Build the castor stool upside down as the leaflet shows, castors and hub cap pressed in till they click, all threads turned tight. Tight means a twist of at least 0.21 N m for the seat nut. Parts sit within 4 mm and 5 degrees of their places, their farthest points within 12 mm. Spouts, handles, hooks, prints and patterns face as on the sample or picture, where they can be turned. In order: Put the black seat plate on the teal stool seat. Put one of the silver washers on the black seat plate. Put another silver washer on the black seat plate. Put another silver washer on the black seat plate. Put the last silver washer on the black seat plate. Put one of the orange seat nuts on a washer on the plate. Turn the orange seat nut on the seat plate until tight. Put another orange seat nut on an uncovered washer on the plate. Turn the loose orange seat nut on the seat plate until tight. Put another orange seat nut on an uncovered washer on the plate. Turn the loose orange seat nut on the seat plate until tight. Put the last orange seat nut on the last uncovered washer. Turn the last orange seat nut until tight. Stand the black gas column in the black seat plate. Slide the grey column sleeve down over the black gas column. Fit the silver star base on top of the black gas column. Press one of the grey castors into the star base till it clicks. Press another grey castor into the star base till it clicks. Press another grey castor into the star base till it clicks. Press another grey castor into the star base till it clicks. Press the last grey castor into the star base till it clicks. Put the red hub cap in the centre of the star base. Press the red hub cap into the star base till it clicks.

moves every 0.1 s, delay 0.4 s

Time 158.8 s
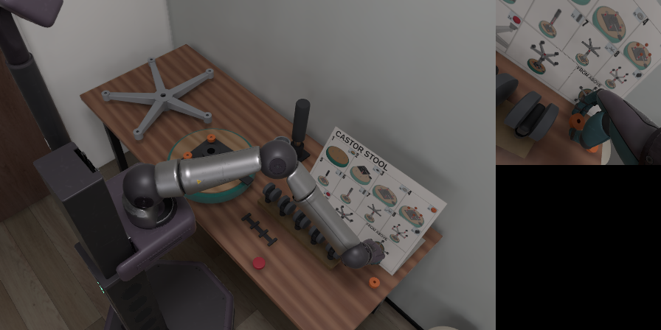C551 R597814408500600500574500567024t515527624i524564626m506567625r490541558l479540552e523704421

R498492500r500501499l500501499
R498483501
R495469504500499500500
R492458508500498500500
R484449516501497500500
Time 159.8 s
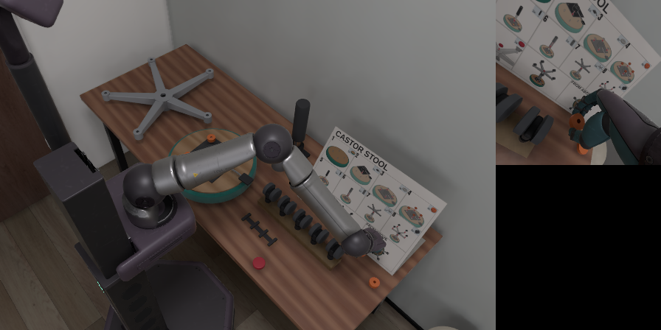C551 R591794414500600500571500570024t515526624i524564625m506567625r490542556l478542551e517689427

R448474552500475501500
R447479553500471501500
R447483554501466501500
R446487555501463501500
R446490555500461501500
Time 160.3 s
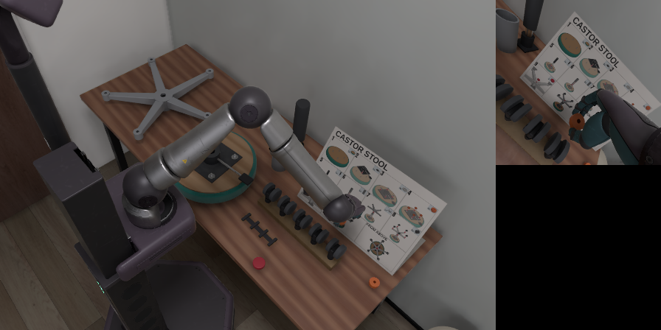C551 R571779434500600499550500587024t515526624i524564625m506567625r490542556l478542551e503669436

R445492555500459500500t501517495r500501499
R446493555500459500500e481490515
R446495555500459501500
R446496555500461501500
R446498555500464501500
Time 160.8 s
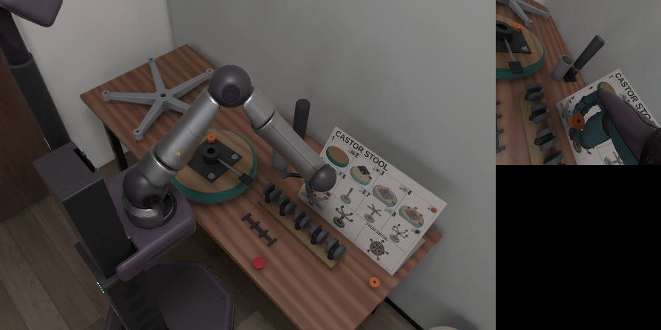C551 R550774455500600500503500600024t515526624i524564625m506567625r490542556l478542551e492661443

R446500554501468501500
R446501554501471500500
R446504554501475500500
R446508554500480500500
R447513553500485501500
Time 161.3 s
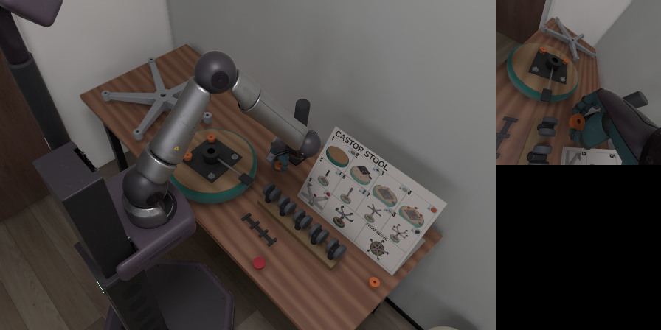C551 R527773479500600499449501586024t514526624i524564625m506567625r490543556l478542551e483658451

R449519551500489501500
R455527545500492500500
R462533537501495500500e500518523
R474536525501497500500
R486534513
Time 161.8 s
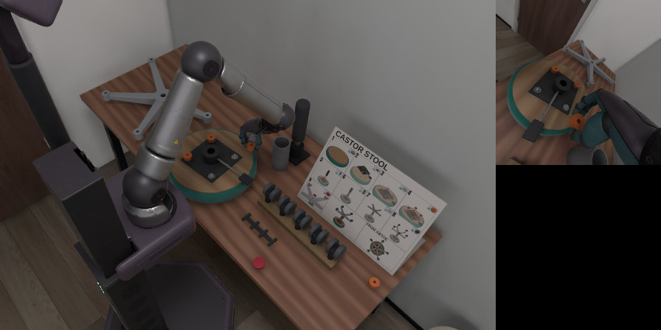C551 R503777501500600500426500568024t514526624i524564625m506567625r490543556l478542551e475659461

R494527505
R498520501
R499511499
R500505499
R500501499
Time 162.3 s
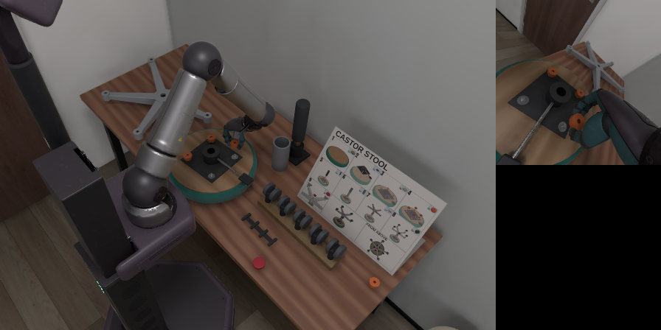C551 R493792512500600500423500564024t514526624i524564625m506567625r490543556l478542551e476667469

hold
Rt503517496
hold
hold
hold
R501499498
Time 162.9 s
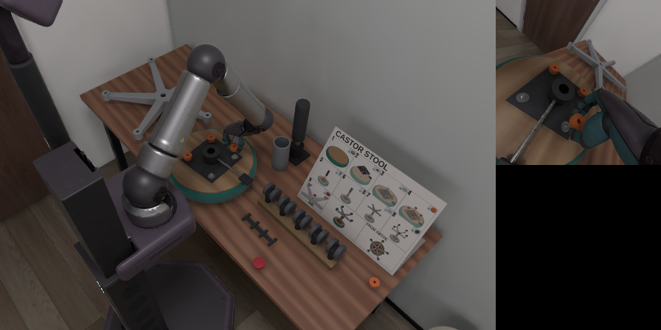C551 R492795512500600500423500564024t514526624i524564625m506567625r490543556l478542551e478669470

hold
hold
hold
R501506498
R501512498
R501515498
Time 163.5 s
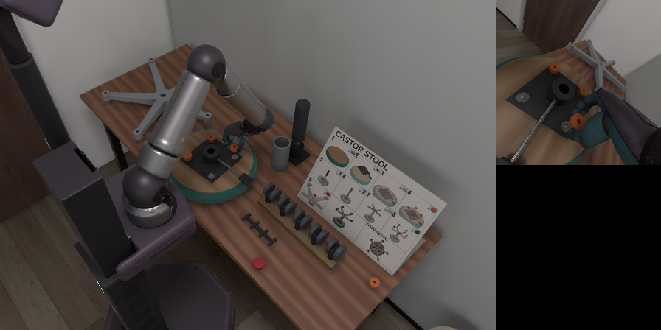C551 R493795512500600500423500564024t515526624i524564625m506566625r490543556l478542551e478669470

R500514498
R500511498
R499509498
R500505499
hold
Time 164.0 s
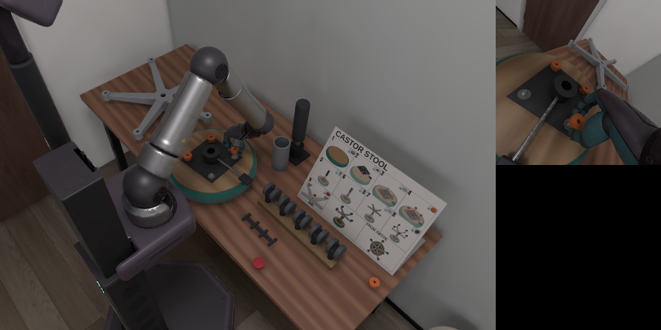C551 R493800512500600500423500564024t515526624i524564625m506566625r490543556l478542551e480672472

hold
R500499499
R500496499
R500494499
R499492499
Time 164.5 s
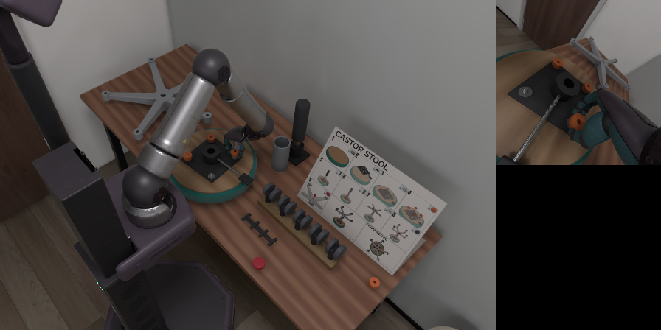C551 R493801512500600500423500564024t515526624i524564625m506566625r490543556l478542551e481673472

hold
hold
hold
hold
R500502499
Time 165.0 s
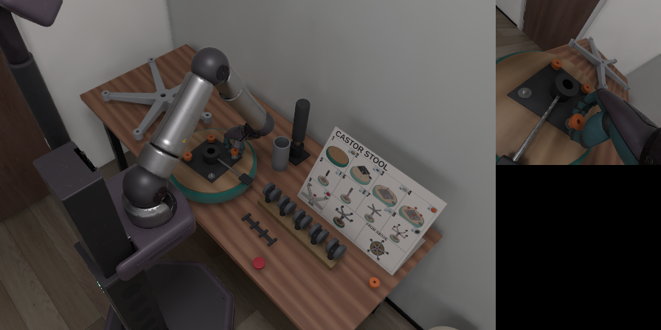C551 R493799512500600500423500564024t515526624i524564625m506566625r490543556l478542551e480672472

R499506499
R499508500
R499507500
hold
Rt501518495
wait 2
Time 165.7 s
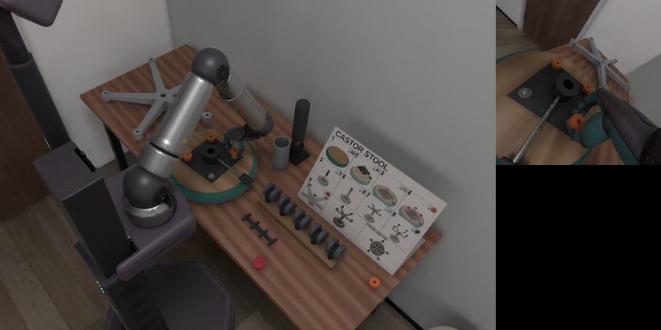C551 R493801512500600500423500564024t515526624i524564625m506566625r490543556l478542551e480673473

R500503498
R500505498500501500500
R500505499500507500500
R500502499500515500500
R500500499500526500500
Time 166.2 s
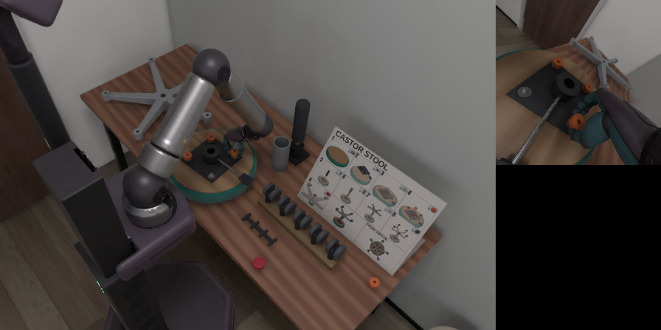C551 R493802512500600500423500564024t514526624i524564625m506566625r490543556l478542551e481674473

R500500500500534500500e503487486
R500500500500534500500
R500500499500529499500
R500500499500518499500
hold
